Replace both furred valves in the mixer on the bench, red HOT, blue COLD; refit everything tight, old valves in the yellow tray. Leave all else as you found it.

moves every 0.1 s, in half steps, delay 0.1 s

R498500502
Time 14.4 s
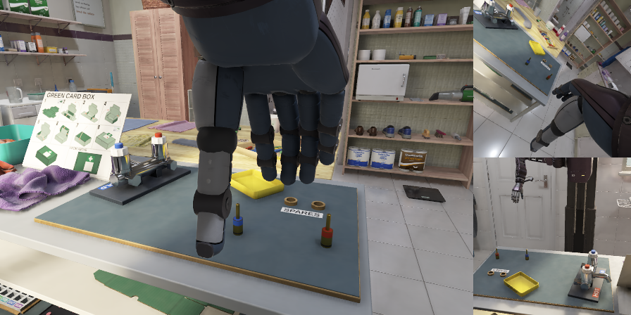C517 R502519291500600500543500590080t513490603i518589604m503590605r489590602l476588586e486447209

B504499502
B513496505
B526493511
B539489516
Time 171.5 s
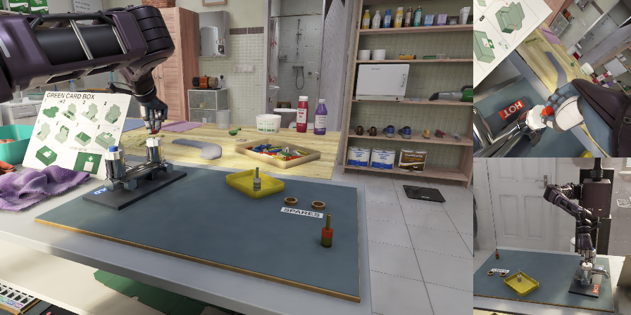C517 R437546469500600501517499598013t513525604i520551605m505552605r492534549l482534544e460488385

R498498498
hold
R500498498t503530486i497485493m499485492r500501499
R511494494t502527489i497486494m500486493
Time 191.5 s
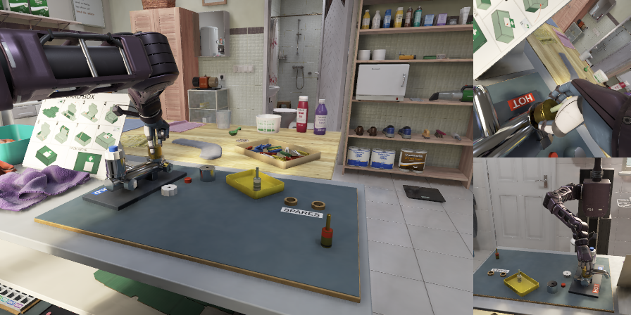C517 R438561469501600500491500600033t514515604i522560605m505561605r492535548l482534543e462499385

R499498496500494500500r500501499l500501499
hold
hold
hold
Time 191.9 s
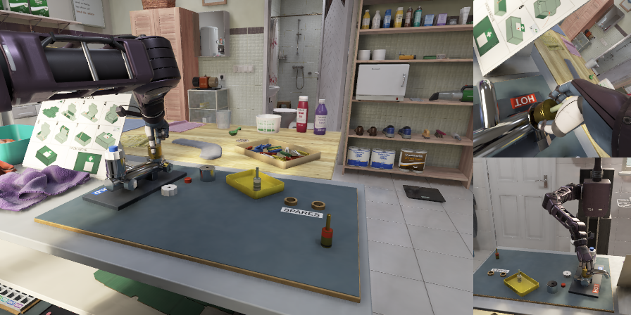C517 R438561469501600500488500599033t514515604i522560605m505561605r492535547l482535542e463500385

Rt502523494i497488497m500488496
Rt500499500i500499500m500499500
Rt500498500i500502500m500502500
R498498498500506500500t500496500i501503500m500503500
R498498498498528500500t500491499i500509499m500509499r500500501l500500501
R498498498498554500500t499482499i499522499m500523499r500498503l500499502e478476514
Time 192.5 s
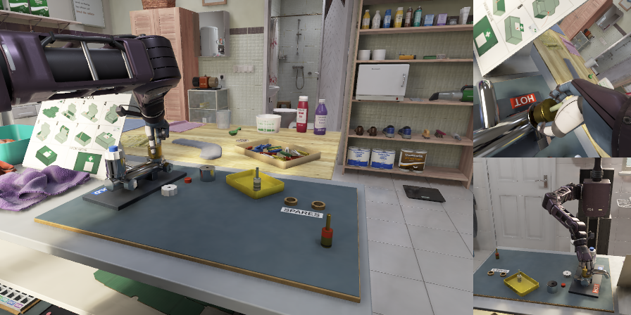C517 R438561469500600500494500600043t514510604i523566606m505566605r492535547l482535543e462499385

R498498498500570500500t499478498i498524498m500525499r500499505l501498505
R498498500502572500500t499484499i498516499m500516500l500499503
R501498506502558500500r500500502
R505496513500540500500t500499500i499501500r500500502l500500501
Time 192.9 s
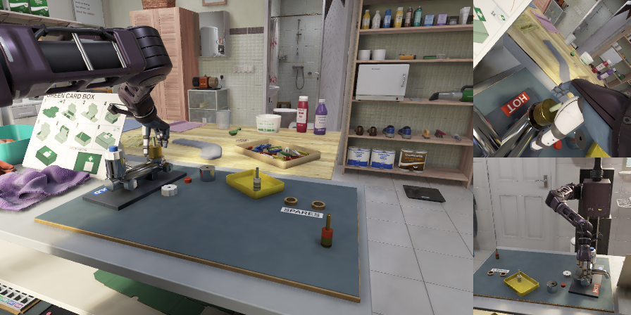C517 R438561469500600500537500593080t513489603i521589604m505590605r492534552l482533546e457496388

R507496517500526500500
R507496515500518500500r500500502l500500501
R503498507500510498500r500500502l500500501
Rl500500501
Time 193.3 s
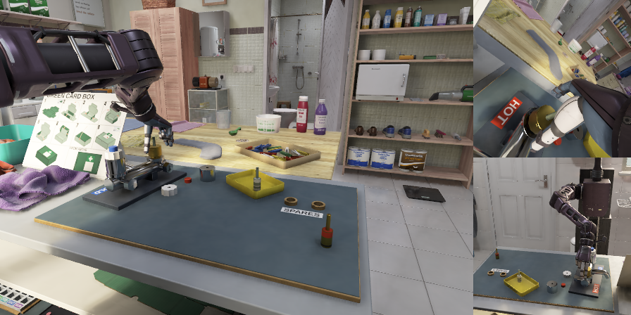C517 R440560472500600500550500587080t513489603i520589604m505590605r492534554l482533548e453497391

Rl501500502
R498498498500500500500
hold
R501498506
R507498517
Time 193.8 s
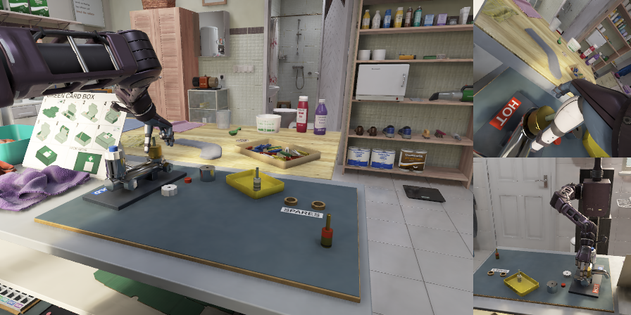C517 R440560472500600500550500587080t513489603i520589604m505589605r492534555l482533550e452497391

R516500517
R526498509
R536498505
R539498513t499507503
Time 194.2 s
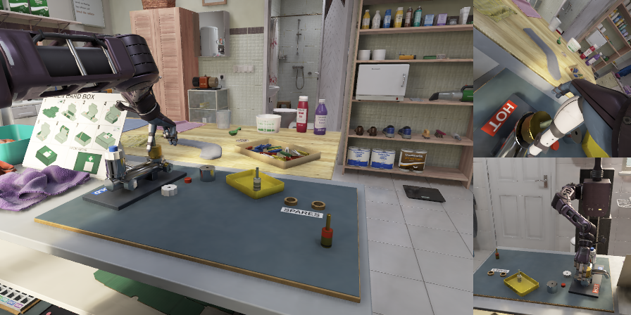C517 R443560475500600499550500587080t514483601i520589604m505589605r492534555l482533550e451499392

R533500524t499510504
R517500535t501511504
R499500539t503511504
R482500536t504508503
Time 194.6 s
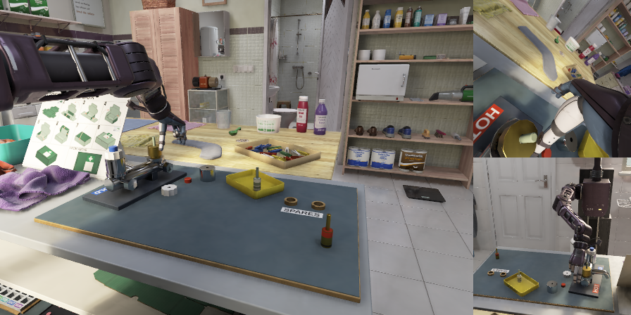C517 R449560479500600499550501587080t509489603i520589604m505589605r492534555l482533550e449502392

R469498528t506506502
R459498518t508501501
R454498505t509497500
R457500488t508493499
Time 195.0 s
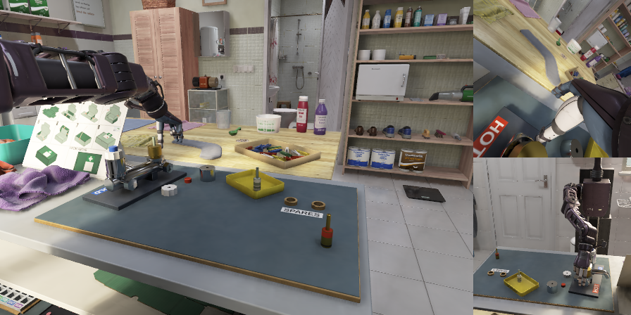C517 R443560484500600499550500587077t513500606i520589604m505589605r492534555l482533550e437506397

R467498474t505490498e533470492
R481498463t501488497
R496498460t498489497
R513498461t495491497
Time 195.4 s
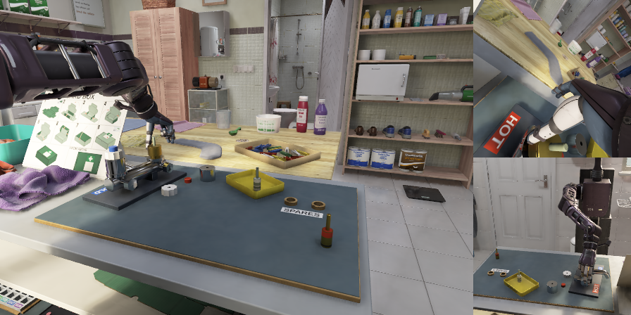C517 R438560480501600500550500587080t520493604i520589604m505589605r492534555l482533550e442501395

R527496468t494493498
R537496479500500500500t492496499
R542496494t491501500
R540498509t490505502
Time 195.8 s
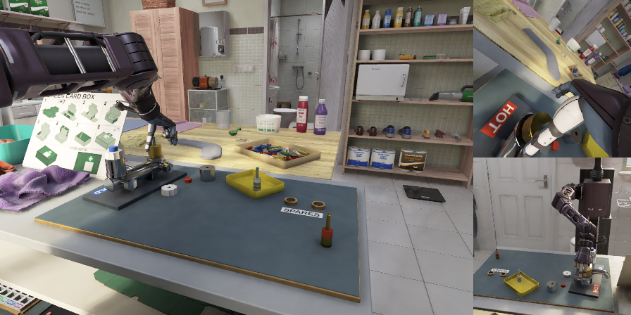C517 R444560475500600500550500586080t516481600i520589604m505589605r492534555l482533550e451498391

R531498523t492508503
R517500535t496509503
R499500539t499509503
R484498536t503508503
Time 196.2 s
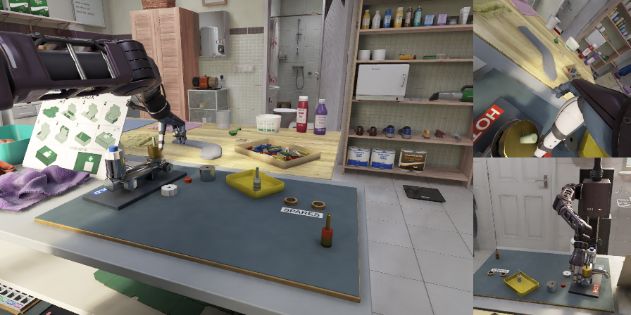C517 R449560480500600499550500587080t505487601i520589604m505589605r492534555l482533550e446503394

R470498526t506507503
R461498518t508503502
R454500505t511499501
R453500491t512494500
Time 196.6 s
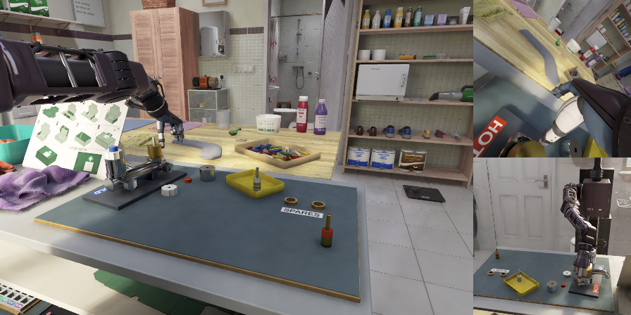C517 R445559484500600500550500587077t505499605i520589604m505589605r492534555l482533550e439505396

R465500474t510490498
R478498461t506486497
R496498458t501487496e547464481
R511498459t497489496e547468479
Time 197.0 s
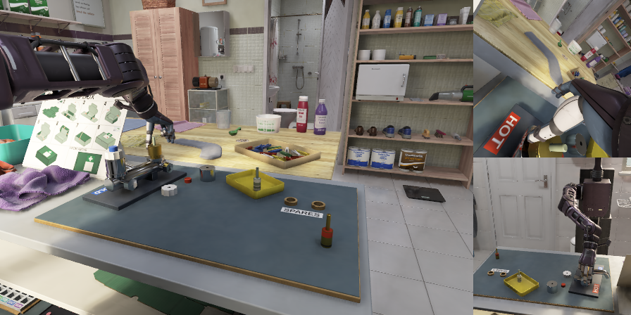C517 R438560480500600500550500587080t520493605i520589604m505589605r492534555l482533550e443502395

R524498467t494492497
R535498479t493495498
R542498494t493499499
R540498509t493504501
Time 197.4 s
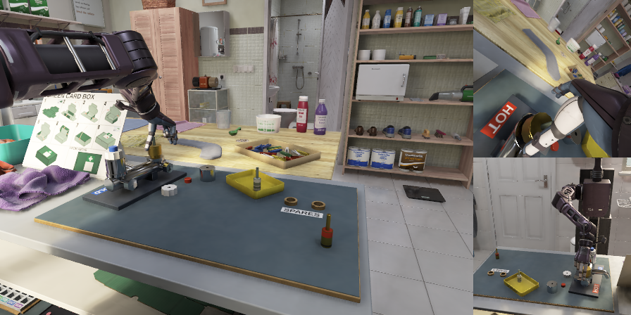C517 R443559475500600500550500587080t519480599i520589604m505589605r492534555l482533550e450497392

R531498523t495509504
R517498534t497512506
R499500539t499513506
R483500538t502512505
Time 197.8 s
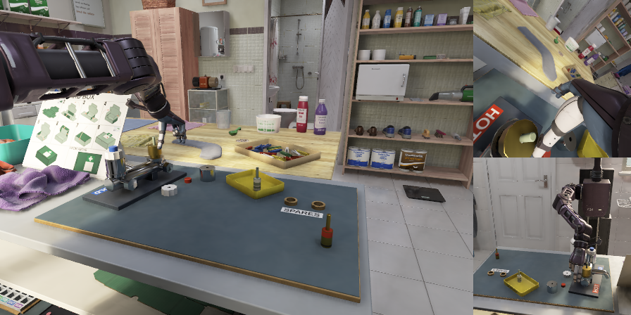C517 R449559479500600499550500587080t508484600i520589604m505589605r492534555l482533550e449500393

R469500530t505510504
R459500518t509506503
R454500505t512501502
R455500488t512496500
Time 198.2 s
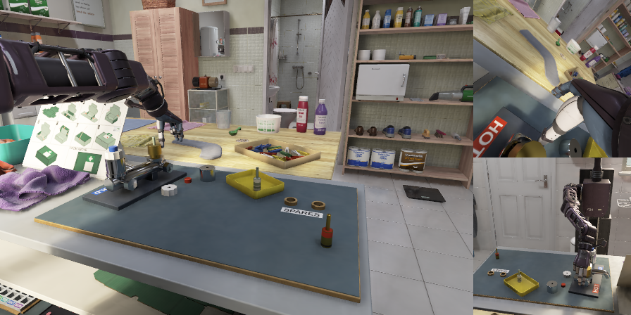C517 R443559484500600499550500587076t509501606i520589604m505589605r492534555l482533550e438504397

R465498476t509491498
R481498463t505488497
R493500454t500487497e550464482
R502504445t497490497
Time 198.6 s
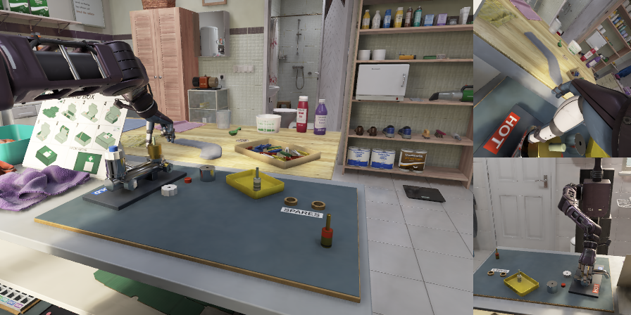C517 R439559480500600500550500587080t520495605i520589604m505589605r492534555l482533550e443501395

R505506450t493492497
R504504469t492496498
Rt495501500
Rt498504502
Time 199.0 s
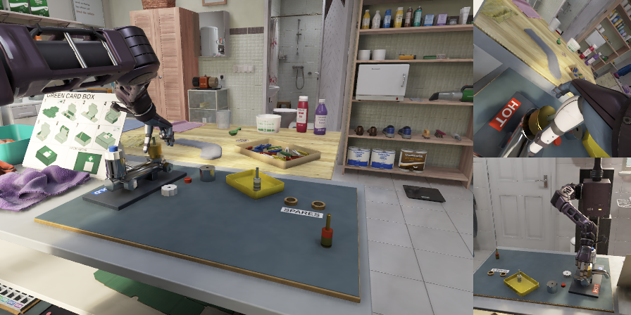C517 R440560472500600500550500587080t513485602i520589604m505589605r492534555l482533550e452496391

hold
hold
hold
R504494509
R514492518
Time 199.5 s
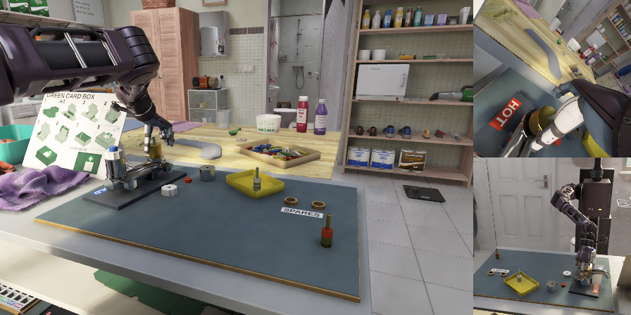C517 R440560472500600500550500587080t513489603i520589604m505589605r492534555l482533550e452496391

R523492514
R532496506
R538496507t499506502
R536498518t498509503
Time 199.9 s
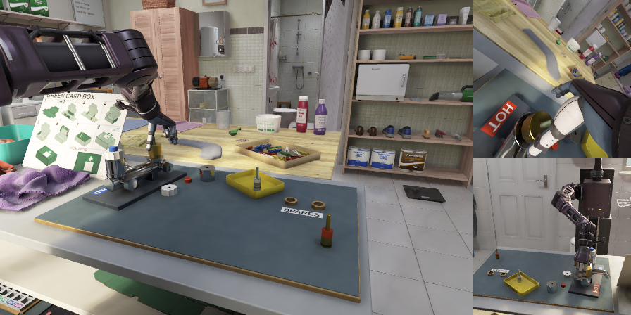C517 R443559475500600500550500587080t514482601i520589604m505589605r492534555l482533550e451497391

R524498530t500511504
R507498537t502510504
R489498539t504509503
R476498533t506506502
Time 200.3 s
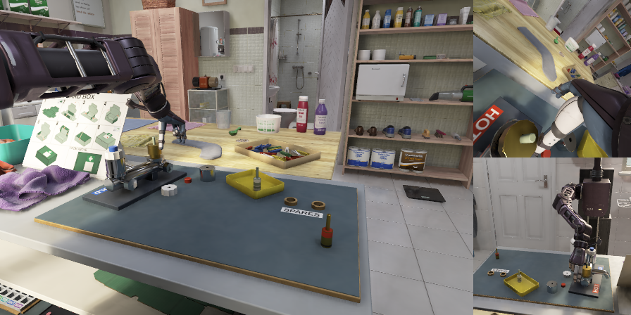C517 R449559480500600500550500587080t507490603i520589604m505589605r492534555l482533550e445502394

R464500523t508504502
R456500512t510500501
R455502496t511495500
R460502481t509492498
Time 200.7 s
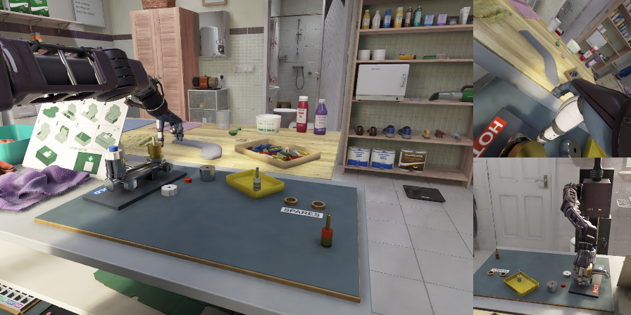C517 R443559484500600500550500587077t512500606i520589604m505589605r492534555l482533550e438504397

R474500468t505489497
R489498461t501489497e545466481
R505498460t498492497
R518498464t495492497
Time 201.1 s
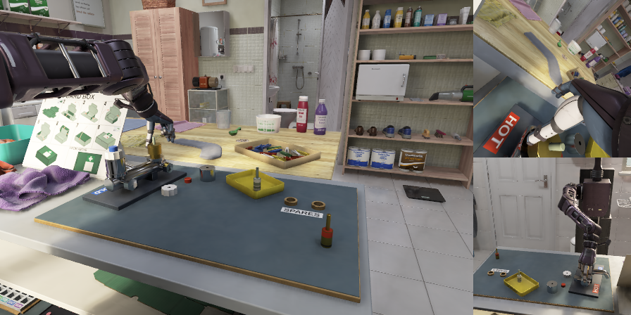C517 R439559479500600500550500587080t522492604i520589604m505589605r492534555l482533550e446498394

R530498474t492495498
R540498484t490498500
R541498502t489503501
R538500517t490507503
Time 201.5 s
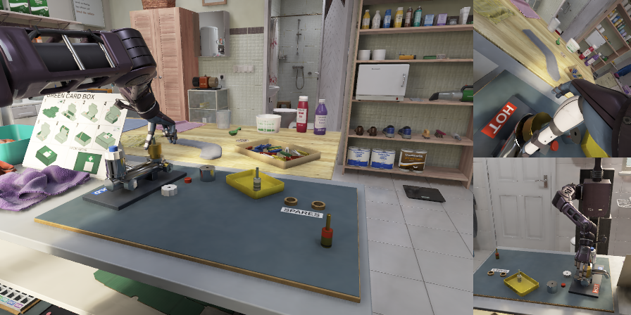C517 R443559475500600500550500586080t520480599i520589604m505589605r492534555l482533550e451497392

R524500530t493509503
R509500537t498509503
R491498538t501509503
R476500533t504508503
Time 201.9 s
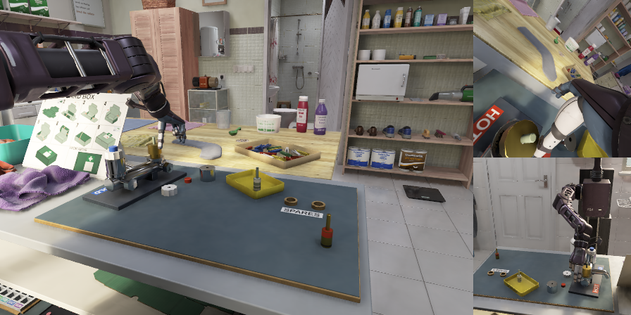C517 R449559479500600500550500587080t506485601i520589604m505589605r492534555l482533550e448500393

R464500523t506506503
R453502511t509503502
R439506491t513498501
R435510470t513492499
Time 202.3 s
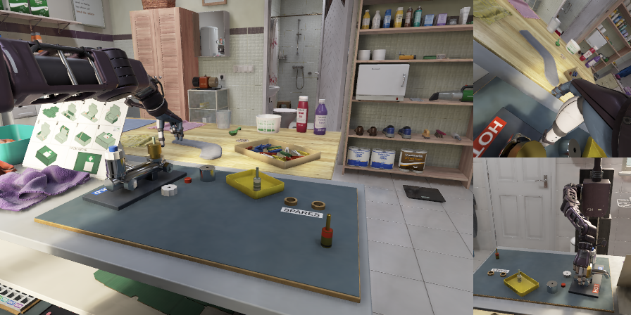C517 R443559484500600500550500587075t506502605i520589604m505589605r492534555l482533550e438504397

R466506441t510486497e563454478
R508500425t503488497e585454466
R524498443t497495499
hold
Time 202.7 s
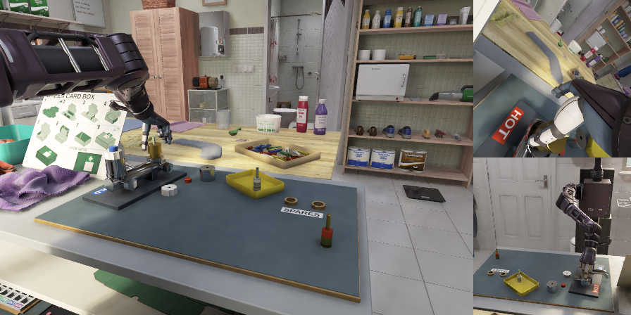C517 R439560474501600500550499587080t517490603i520589604m505589605r492534555l482533550e451496391

Rt496501500
hold
Rt499500500
hold
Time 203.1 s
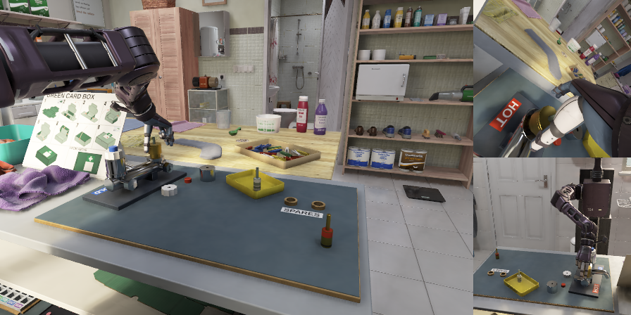C517 R439560473500600500550500587080t513490603i520589604m505589605r492534555l482533550e451496391

hold
hold
R492498489500516500500t500505501i500495501m500495500
R488496482500532500500t500512501i500485501m500488500
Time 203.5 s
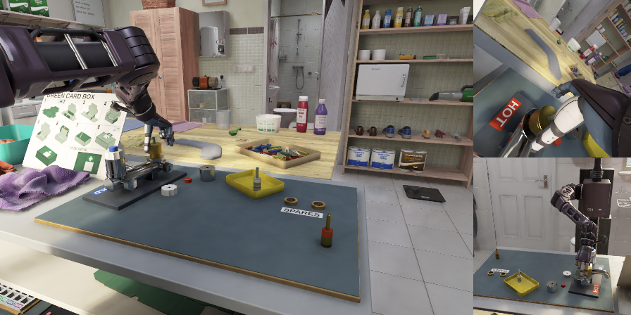C517 R440560472500600500550500586080t512489603i520589604m505589605r492534555l482533550e451496391

R486494478500540500500t500512501i500486501m500489500
R487496484500544500500t500513500i500489500m500489500
R492498491500560500500t500503500i499500500m500498500
R495498497500572500500t500510500i500496500m500495499r500500499l500500499
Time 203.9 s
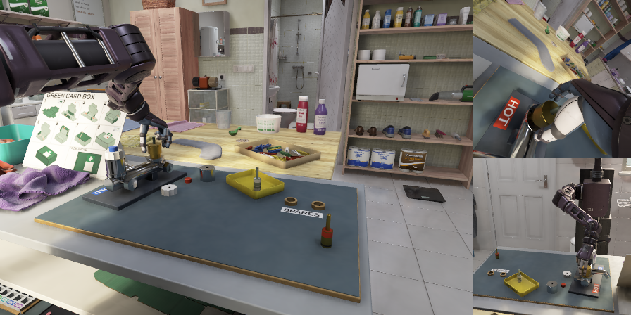C517 R438559469500600500572500570057t513504604i520573606m505576605r492534555l482533550e446496393

R496498499500556498500t500503500i500499500m500499500r499500500l500500501
R496498499500526498500t500511500i500495500m500495500r500500499l500500499
Rt500499500i500499500m500497500r500500501l500500501
Rt500506500i500497500m500496500r500500499l500499500
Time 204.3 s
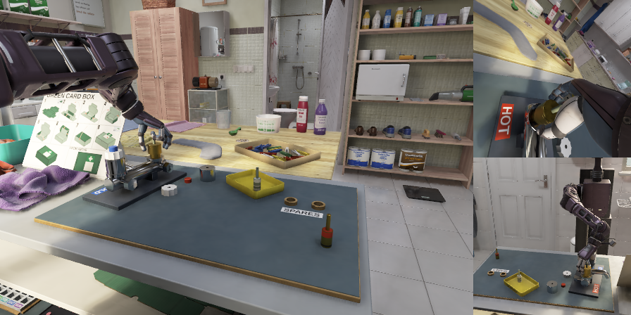C517 R437559469500600500590500544047t513512605i520570606m505572605r492534555l482533549e440498396

R500500498t500503500i500496500m500496500r500500501
Ri500496500m500495500
Rt500499500i500495500m500495500
Ri500495500m500495500
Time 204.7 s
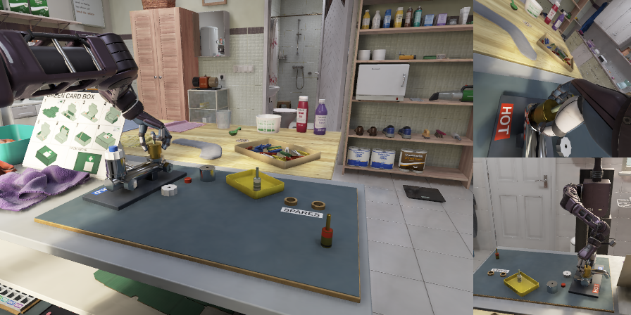C517 R437559469500600500590500545041t513513605i520567606m505568605r492534555l482532550e440498396

Ri500494500m500495500
Ri500494500m500495500
Rt500501500i500498500m500499500
Rt501509499i500496499m500497499r500500499l500501500
Rt501517497i499493498m500494498r500500497l501501498
R498498498500492500500t501521495i499489497m500490497e506490497
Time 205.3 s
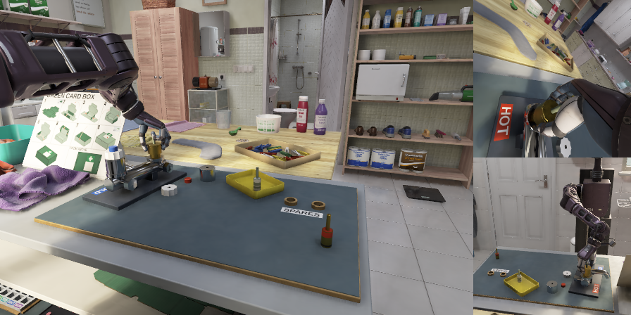C517 R438559469500600500590500545037t513513605i520562606m505563605r492534555l482532550e440498396

R498498498500456500500l501500498e540478484
R498498498500412500500t501521495i499487497m500488496r500500498l500500498
R500498498500384500500r500500498l500500498
R500498498500380502500r500500498l500500498e587494455
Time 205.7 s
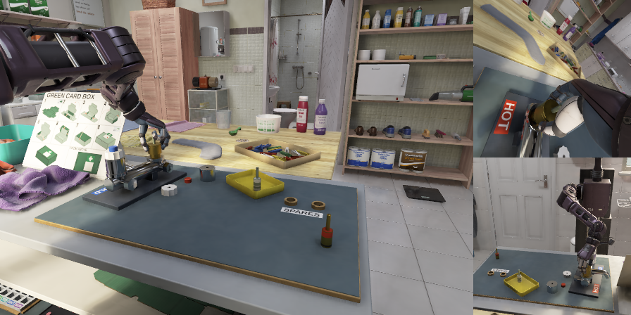C517 R437560469500600500568500574034t513515604i520561605m505562605r492534552l483533547e451494391

R498498498500388502500
R498498498500396502500m499489497r500500498l500500498
R498494498502418500500
R500490498502452500500
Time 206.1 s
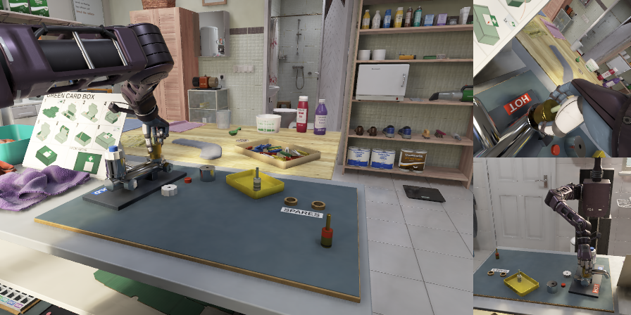C517 R437560469500600499510501600034t513515604i521561605m506562605r492534550l482533545e460496386

R500488498t502521495r500501498l500501499
hold
R498494498
hold
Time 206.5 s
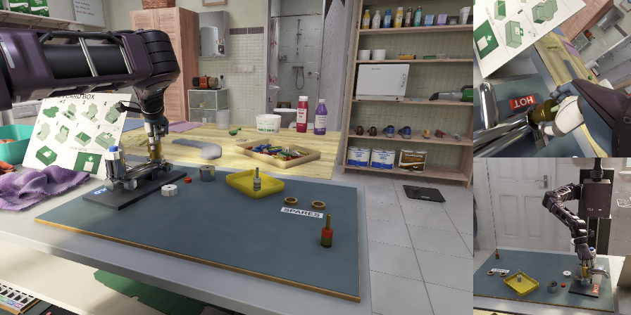C517 R437558469500600500488500599034t513514604i521561605m505562605r492535548l482534543e463498385

Rr499501499l500501499
hold
R498488498
R498478498e498482500
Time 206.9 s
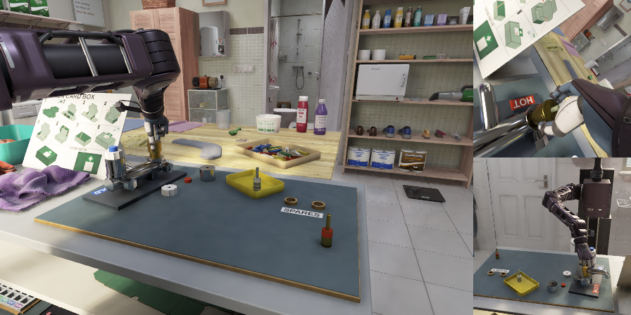C517 R437558469500600500489500599034t513514604i521561605m505562605r491535547l482535542e463497385

R498466498
R498462498
R498454498
R498450498
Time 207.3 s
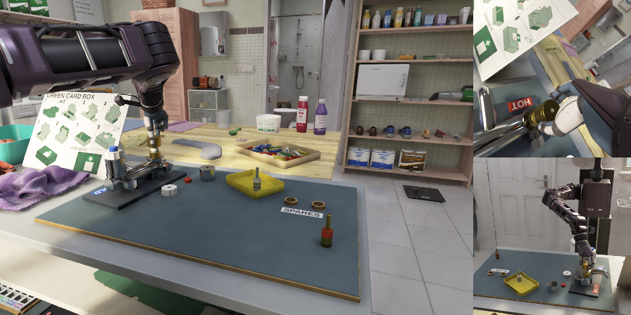C517 R438552469500600500489500599034t513514604i521561605m505561605r491535547l482535542e463493384

R498452498
R498462498
R498478498
hold
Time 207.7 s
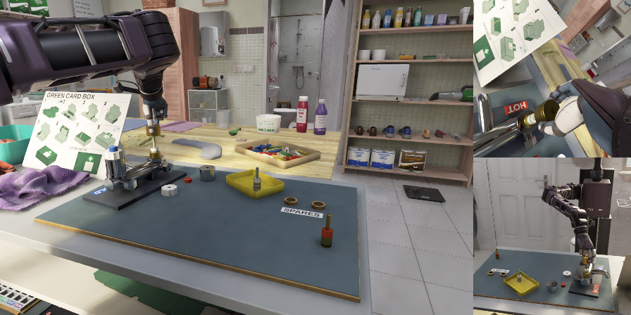C517 R438544469500600500489500599034t513514604i521561605m505561605r491535547l482535542e463490383

hold
hold
hold
R496498499
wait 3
R510490488500502500500
R527488472500506500500
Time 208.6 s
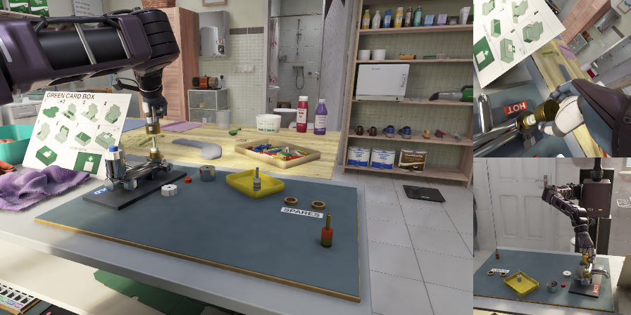C517 R437544469500600500489500599034t513514604i521561605m505561605r491535547l482535542e463490383

R552502451500516500500
R570528438500528500500e553488449
R577556433498536498500
R575572433498538498500
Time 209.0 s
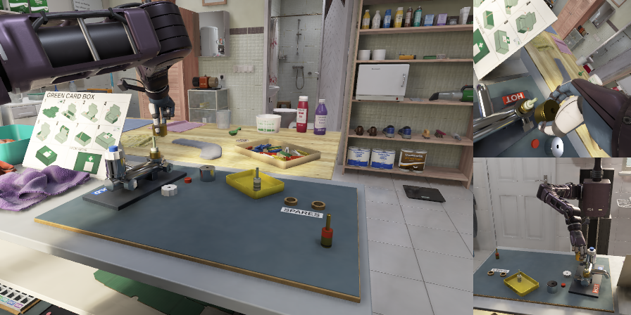C517 R446545462500600500498500600034t513514604i521561605m505561605r491535547l482535542e470488376

R567584436498538498500
R564590441498540498500
R561594446498540498500
R554592451498536498500e519544480
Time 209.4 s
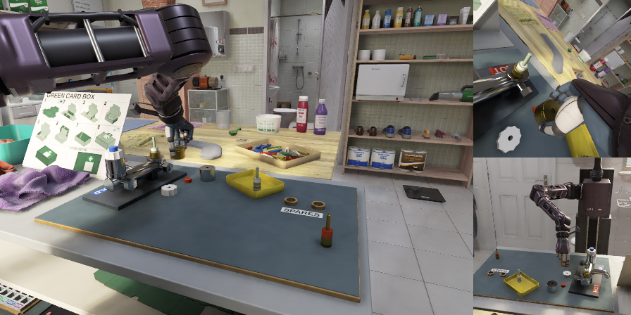C517 R462562448501600498527501596034t513514604i521561605m505561605r491535547l482535542e480495367

R540582462500526498500e510540490
R526566475500516500500t500517497i498491498m500492498
R512548488t500506499i499497499m500497499
R503534493t500499500i500501500m500501500
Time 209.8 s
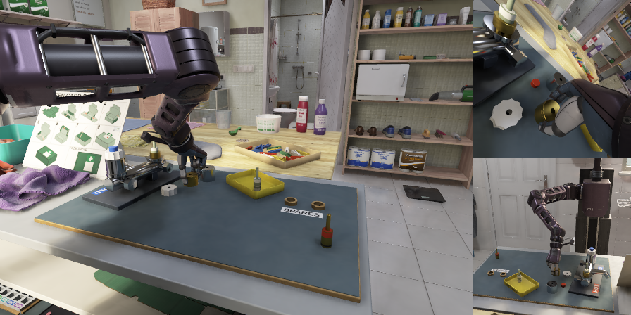C517 R469578442501600498542502591034t513514604i520561605m505562605r491535547l482535542e481502365

R498518498t500497500i501503500m500503500
Rt500496500i501505500m500505500
Rt500493500i500509500m500508500r500500503l500499503
Rt500496500i499507500r500499503
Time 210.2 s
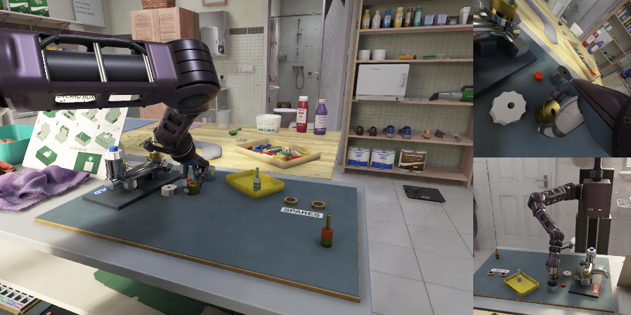C517 R470581441500600498542502591043t513510604i521565605m505566605r491535547l482535542e481503366

Rt500499500r500499506l501498505
Rr500500503l500499502
R498490498r500500503l500500501
R498472498l500500501
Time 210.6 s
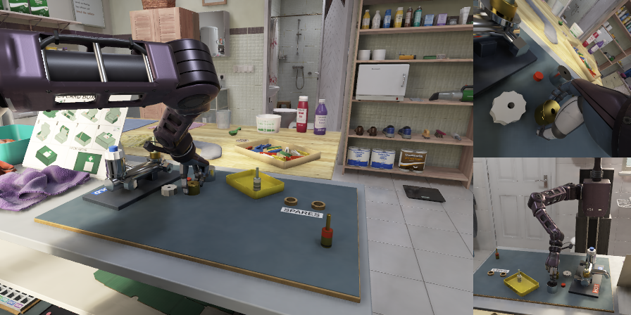C517 R470581441500600498542502591050t513508604i520571605m505571605r491535552l482533547e481503366

R493452503t500505500i500495500m500495500r500499503l501499503
R482434514500496500500
R464424527500492500500t500505500i500495500m500495500e487458517
R447418543502486500500t500504500i500495500m500495500e477452527
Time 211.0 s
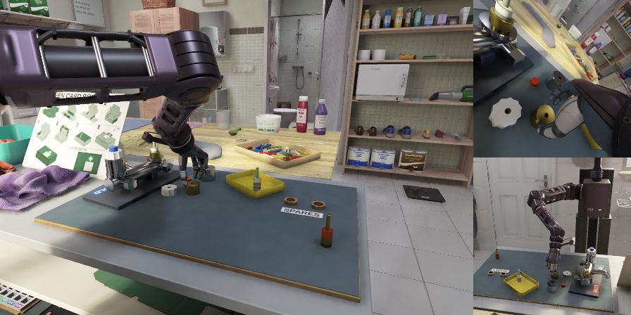C517 R468572443500600498541502591042t513512605i520567605m505567605r491534555l482532550e481498366

R433416553502482500500t500504500i500495500m500495500
R428420558502480500500t500504500
R424424561500480500500
R421430566502480502500t501512498i499494499m500494498r500500499l500501499
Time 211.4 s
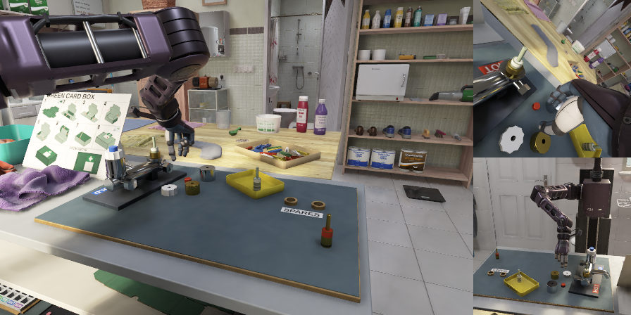C517 R456557453501600499530501595033t513516605i520561605m505561605r491534555l482532550e474490374

R421444564502482502500t500505499i500497499m500497499r501500500l500501500e444480549
R428458558502486502500t499499500i500501500m500501500r500500501
R440476546502490500500t499495501r500500501
R455494533
